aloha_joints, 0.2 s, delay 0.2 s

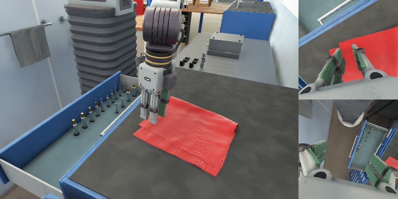R joints 118 13 -81 92 -62 104 -96, 423 76 626, 0 0 -100, 0 100 0, 112. L joints 89 50 -113 37 112 -77 63, 659 632 245, -1 -6 -100, -98 18 0, 30. Torso joints 475. Camera 1079 810 565, -77 -35 -52, -42 91 1
[1.560, 0.875, -1.966, 0.640, 1.952, -1.349, 1.099, 0.27, 2.062, 0.235, -1.413, 1.597, -1.075, 1.807, -1.681, 1.00, 0.475]

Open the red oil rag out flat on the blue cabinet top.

[1.575, 0.903, -1.971, 0.713, 1.935, -1.334, 1.142, 0.27, 2.062, 0.235, -1.413, 1.597, -1.075, 1.807, -1.681, 1.00, 0.475]
